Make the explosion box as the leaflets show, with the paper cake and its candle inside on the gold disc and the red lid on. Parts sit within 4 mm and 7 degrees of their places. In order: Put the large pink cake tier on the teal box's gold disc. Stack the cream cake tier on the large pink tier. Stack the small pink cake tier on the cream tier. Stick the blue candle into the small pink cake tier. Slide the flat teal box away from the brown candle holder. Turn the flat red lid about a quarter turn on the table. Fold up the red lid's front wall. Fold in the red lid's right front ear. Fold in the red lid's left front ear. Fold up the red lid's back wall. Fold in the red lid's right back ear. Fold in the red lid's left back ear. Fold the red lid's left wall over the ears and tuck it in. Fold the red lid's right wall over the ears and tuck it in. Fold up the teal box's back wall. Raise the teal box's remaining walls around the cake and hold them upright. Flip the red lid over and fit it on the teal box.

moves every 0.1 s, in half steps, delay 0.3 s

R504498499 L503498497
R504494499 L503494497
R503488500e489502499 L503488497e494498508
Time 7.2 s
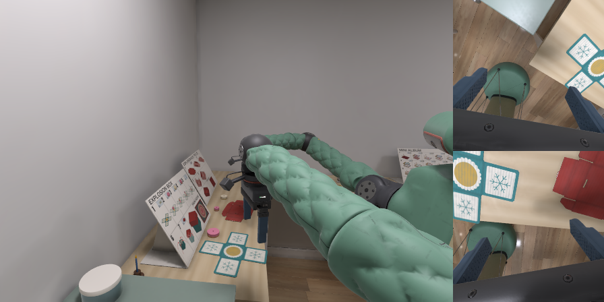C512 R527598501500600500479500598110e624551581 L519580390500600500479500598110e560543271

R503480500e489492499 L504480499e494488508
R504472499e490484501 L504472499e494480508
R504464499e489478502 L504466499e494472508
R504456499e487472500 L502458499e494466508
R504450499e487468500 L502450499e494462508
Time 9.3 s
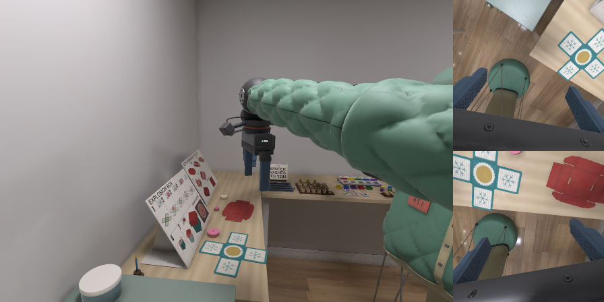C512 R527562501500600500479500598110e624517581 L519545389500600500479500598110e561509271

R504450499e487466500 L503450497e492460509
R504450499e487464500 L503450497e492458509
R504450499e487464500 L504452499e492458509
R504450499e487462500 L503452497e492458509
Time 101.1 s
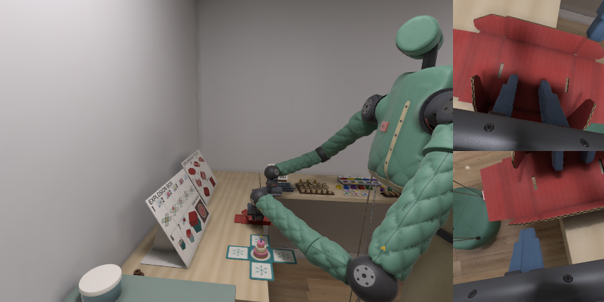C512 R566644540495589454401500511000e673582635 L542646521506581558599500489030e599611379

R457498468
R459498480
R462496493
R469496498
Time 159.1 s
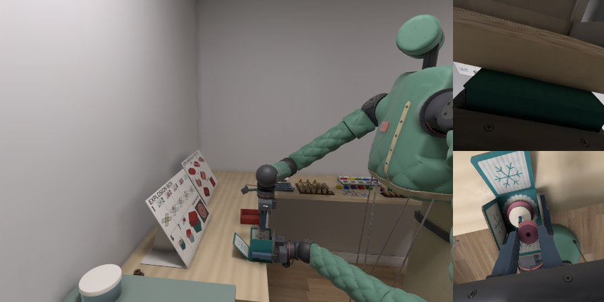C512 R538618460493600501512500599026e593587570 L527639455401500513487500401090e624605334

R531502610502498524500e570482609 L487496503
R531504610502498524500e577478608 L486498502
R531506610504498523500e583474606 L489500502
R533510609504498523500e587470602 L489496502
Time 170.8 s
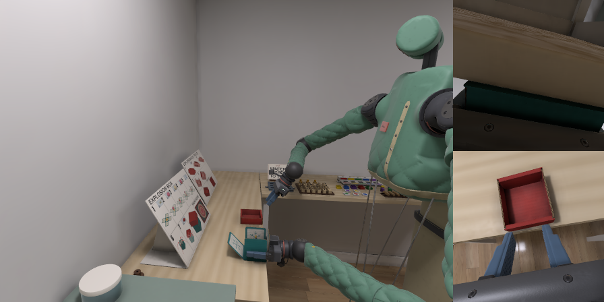C512 R554623524443582504508501600038e639566635 L522639456401500513487500401090e620605336

R503498495
hold
hold
hold
R517506498501500510540
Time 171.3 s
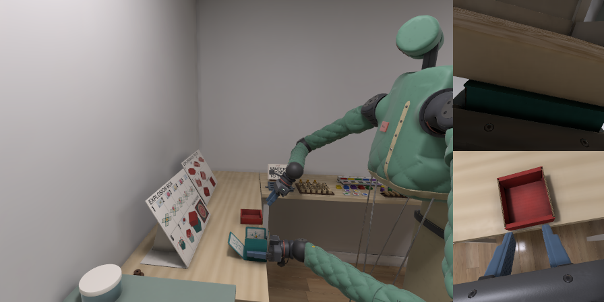C512 R555623524443582504508501600038e639567635 L522639456401500513487500401090e620605336

R531518497502500524540
R537534497504500539540
R530542495505500549540
R523548496504500557540e556552486
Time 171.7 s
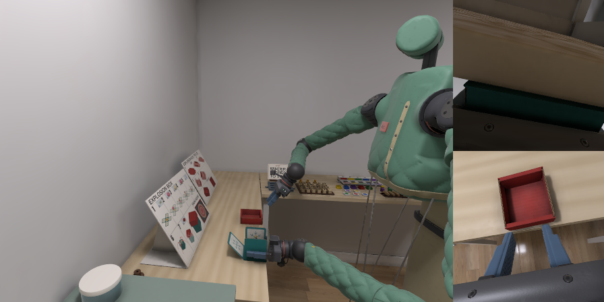C512 R557625523439579504508501600038e640567635 L522639456401500513487500401090e620605336

R516552497505500561528e551556480
R504550499506500563500e542558472
R495550497505500564500e530562461
R467540499505500564500e508560454
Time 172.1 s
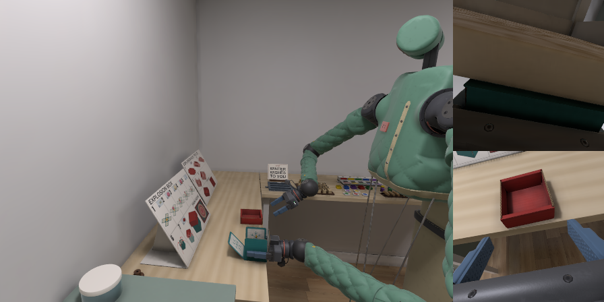C512 R562633523416553506508500600110e652576634 L522639456401500513487500401090e621605336

R440528501505500559500e481552450
R415514505504500539500e461534457
R400504504e450514469
R403494507e451500479
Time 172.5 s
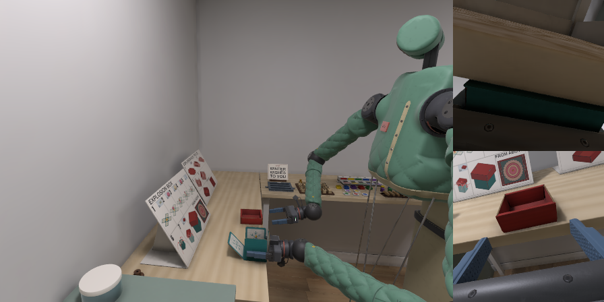C512 R558643523401512508508500600110e659588627 L522639456401500513487500401090e620605336

R423496505e459498483
R450496503e470500486
R472496501
hold
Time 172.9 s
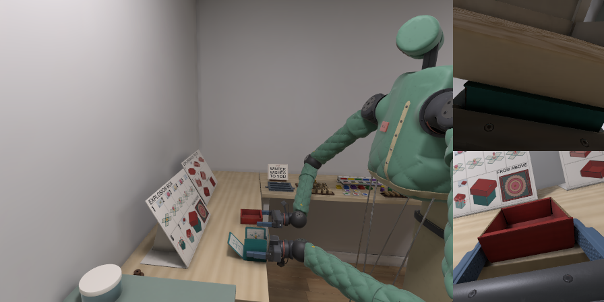C512 R538645524400500508508500600110e650592620 L522639456401500513487500401090e620605336

hold
hold
R502498499
hold
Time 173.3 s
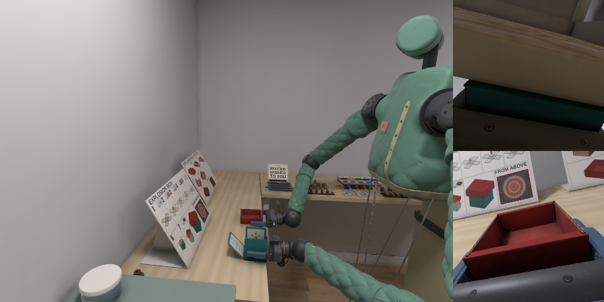C512 R533645525400500508508500600110e647592618 L522639456401500513487500401090e621605336

hold
hold
R500498500
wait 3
R503498500500500500497
hold
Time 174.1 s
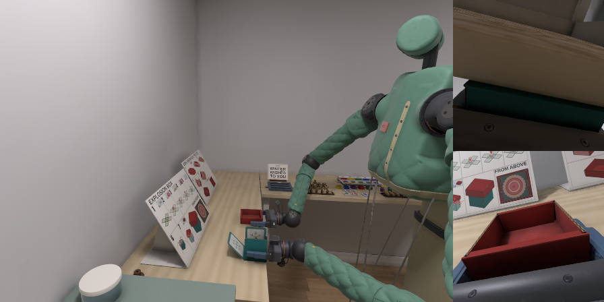C512 R532645525400500508508500600110e647592618 L522639456401500513487500401090e620605336

hold
R502496499500500500497
hold
R502496499501500502497
hold
R502498499500500500497
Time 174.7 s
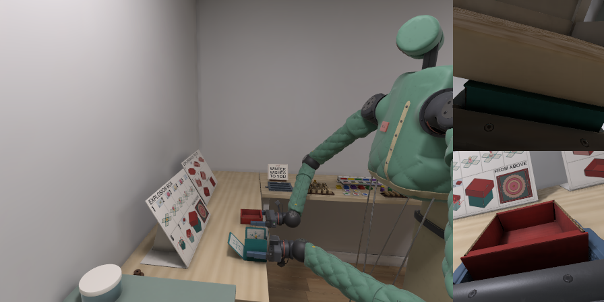C512 R532645525400501508508500600104e647592618 L522639456401500513487500401090e620605336

hold
hold
R502488499
R502468499
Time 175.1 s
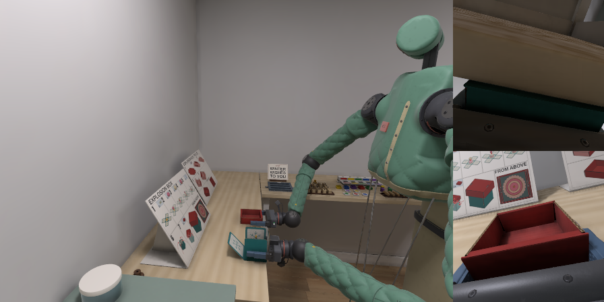C512 R532645525400500508508500600101e647592618 L522639456401500513487500401090e620605336

R499442490514490501500
R493420477540476500500e470444536
R485410461559466502500e456428541
R477410446568462505500e446426533
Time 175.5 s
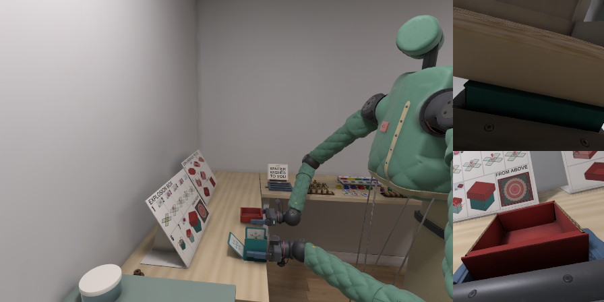C512 R532641525400500508508499600101e647592619 L522639456401500513487500401090e620605336

R475418434569460510500e442432521
R474424433568460515500e438434514
R472430427569460520500e434438506
R472434424569458525500e431438499
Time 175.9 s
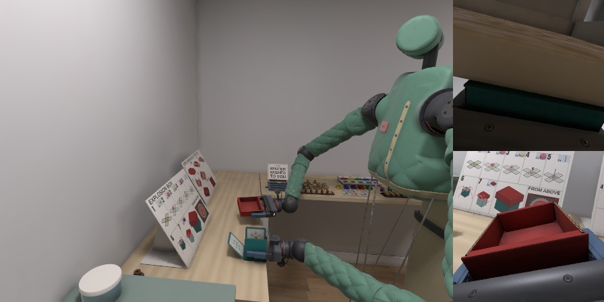C512 R529624516401500484485459590101e640579627 L522639456401500513487500401090e621605336

R472442421566458531500e427440491
R473448423564458535500e427442486
R472454421562458542500e426448479
R472460421560458546500e427452473
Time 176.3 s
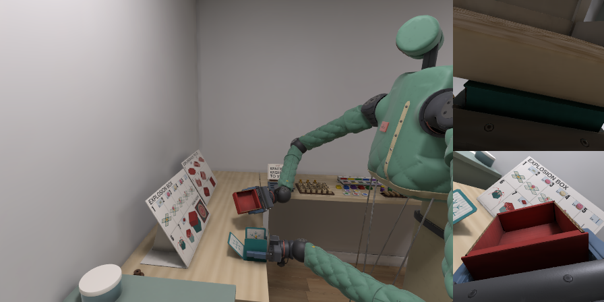C512 R523611502410500457474420554101e628566629 L522639456401500513487500401090e621605336

R473468423554458548500e429460466
R475472424551458551500e429462460
R477482427547460555500e426462453
R478488432542462556500e416450445
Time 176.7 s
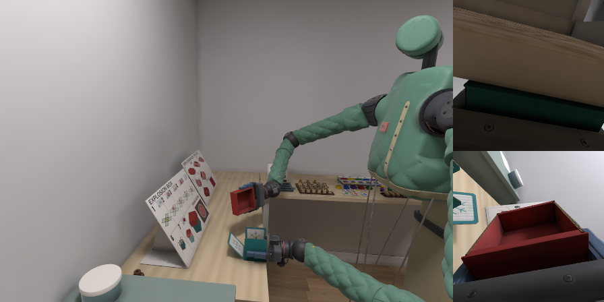C512 R517603486426500432492401509101e614555626 L522639456401500513487500401090e621605336

R481496432537460558500e403434433
R481502435532460559500e400428420
R482514433530458566500e400436404
R485528439527458572500e407452395
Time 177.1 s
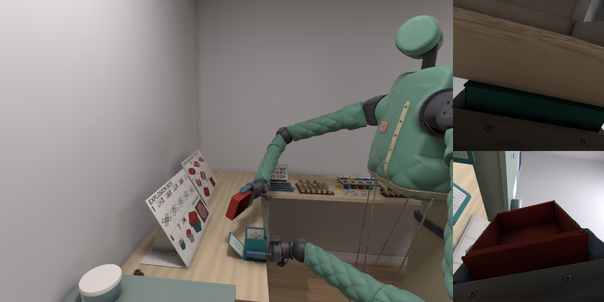C512 R511600471448500415533408480101e600546618 L522639456401500513487500401090e621605336

R494538453519462565500e427478402
R498540470513470552500
R502532487507480533500
R503514497
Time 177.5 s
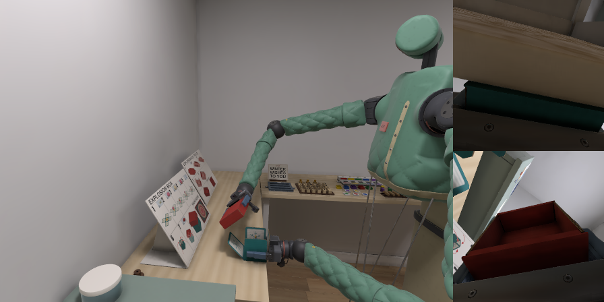C512 R507605459475500403576438481101e582534601 L522639456401500513487500401090e621604336

hold
R504498502500500500500
hold
hold
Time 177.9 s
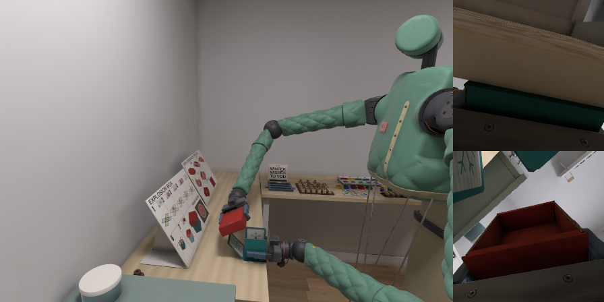C512 R507610456487500401589456488101e575533591 L522639455401500513487500401090e621604335

R498520501498500491500
R494542502497502484500
R501554502497502484500
R508550501
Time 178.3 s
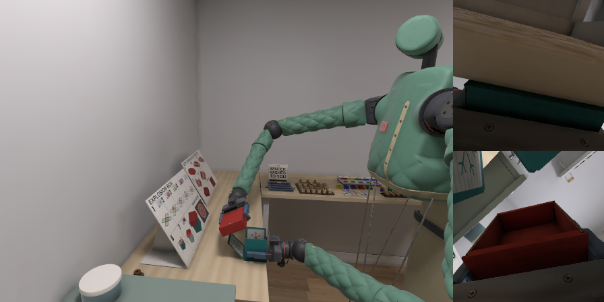C512 R507611456487500401589455489101e575533591 L522639455401500513487500401090e621604335

R524530500
R539504496501500504500
R551484495502500511500
R559476495503500521500
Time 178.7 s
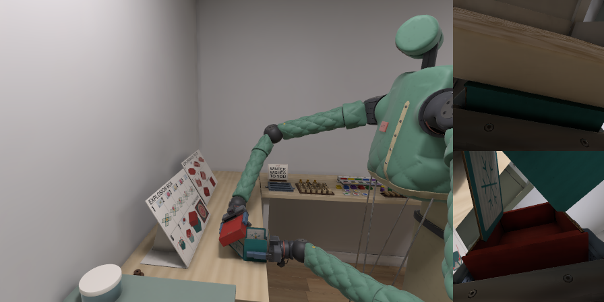C512 R507622456487500401585448489101e574539587 L522639455401500513487500401090e621604335

R564478495502500527500
R566484494503500531500
R557492493505500530500
R546496495504498526500
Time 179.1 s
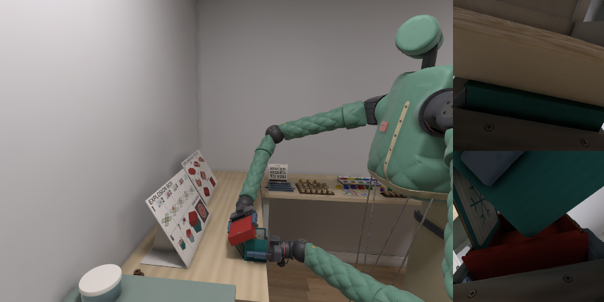C512 R517619455487500401589457488101e578540592 L522639455401500513487500401090e621604335

R536500496501498520500
R527502498500500513500
R519504497502500514500
R516508497503500521500
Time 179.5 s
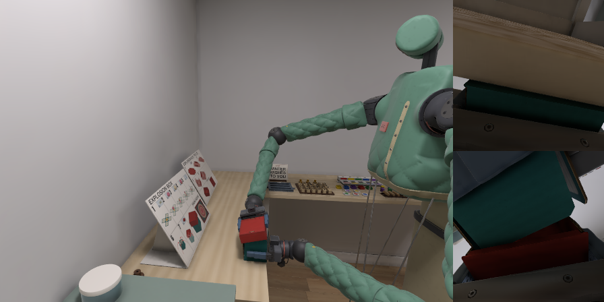C512 R528618453487500401596476487101e583544599 L522639455401500513487500401090e621604335

R514514498504500526500
R510518499502500524500
R506522500502500517500
R500524500501500510500
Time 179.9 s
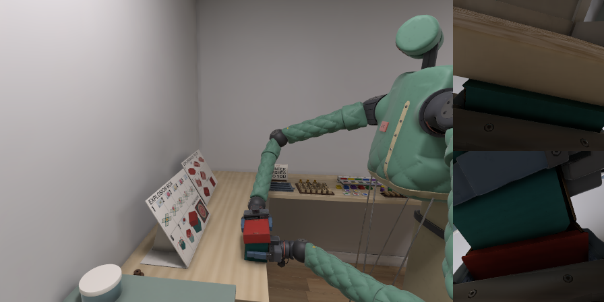C512 R531620453487500401599489487101e586548600 L522639456401500513487500401091e621604335

R500518500
R500514500
R501510502
R501506502
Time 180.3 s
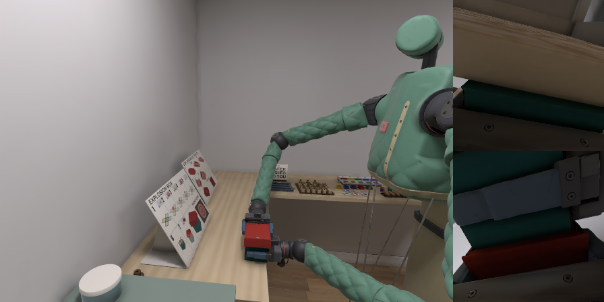C512 R531625453487500401599500487101e587552600 L522639456401500513487500401090e621604335

hold
hold
R503496500
hold
hold
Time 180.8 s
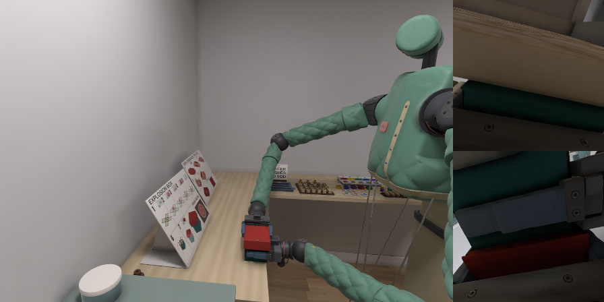C512 R531627453487500401599500487101e587554599 L522639455401500513487500401090e621604335

hold
R501496502500500500509 L503496500500500500520
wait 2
R503498500
L501498502
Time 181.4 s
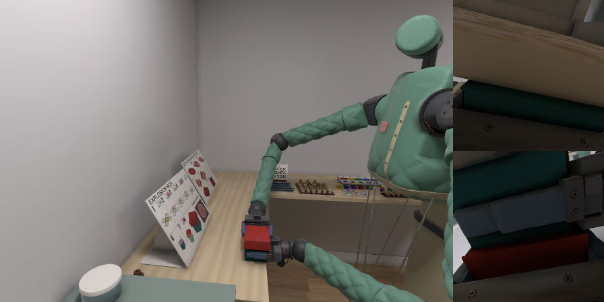C512 R531626453487500401599500487101e587554599 L522639456401500513487500401090e621604335

hold
R504492505 L513498500
R506476516 L539496496
R507456533 L572498491
R510436555 L597498488
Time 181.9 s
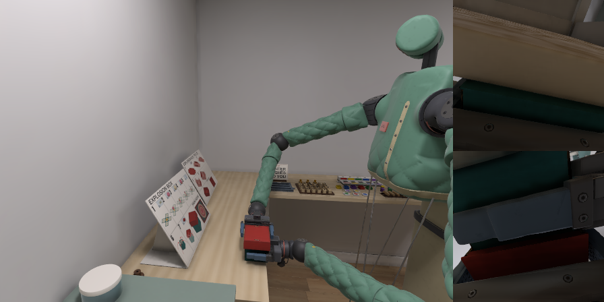C512 R531626453487500401599500487110e587554599 L522639456401500513487500401110e621604335

R513426573 L612496486e543500474
R512428587 L615486486e542498472
R512440585 L600480488e536498474
R509460569 L574480492e527498482
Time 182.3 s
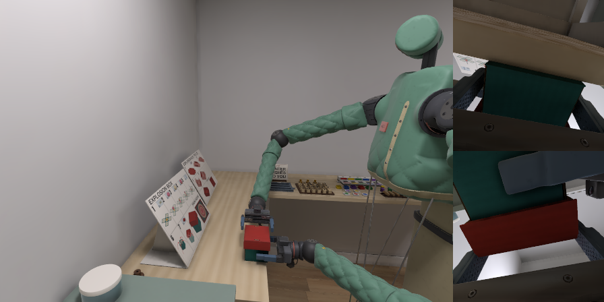C512 R532619459487500401599500487110e589548605 L534639454401500513487500401110e627605332

R506476547 L547482494
R504490520 L522488495
R501496504 L507496496
hold
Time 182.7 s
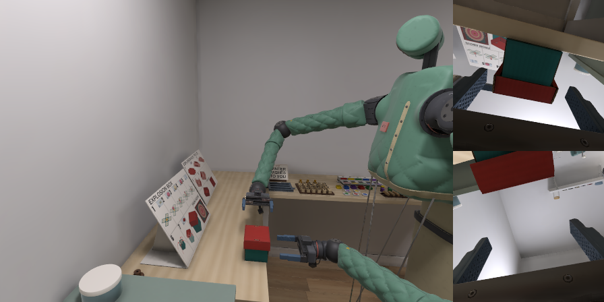C512 R534607476486500401599500486110e596535619 L554636451401500513487500401110e636604325

hold
hold
hold
hold
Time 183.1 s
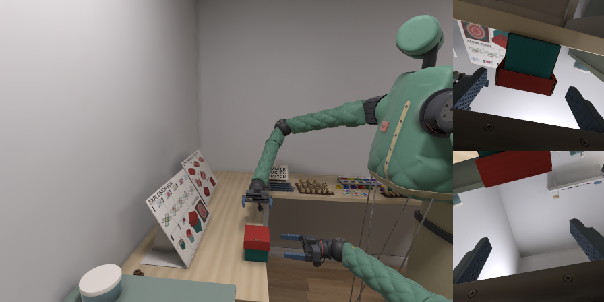C512 R534606478487500401599500487110e597533620 L557635451401500513487500401110e637604325

hold
hold
hold
hold
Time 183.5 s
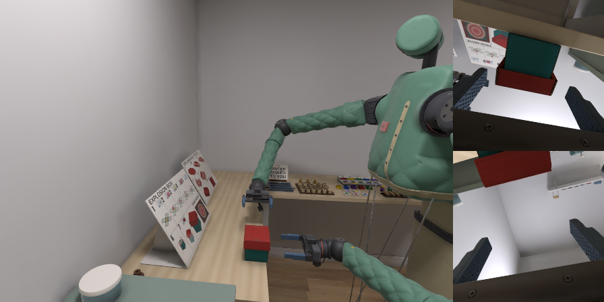C512 R534606478487500401599500487110e597533620 L557635451401500513487500401110e637604325

hold
L503498500
hold
hold
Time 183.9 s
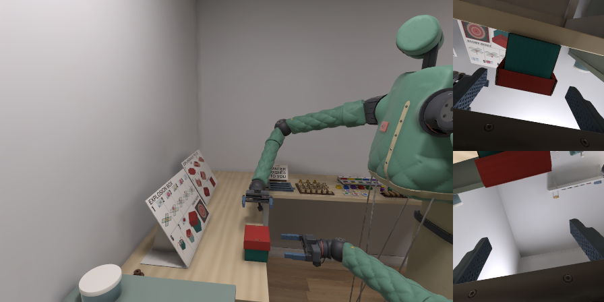C512 R534606478487500401599500487110e597533620 L557635451401500513487500401110e637604325

done
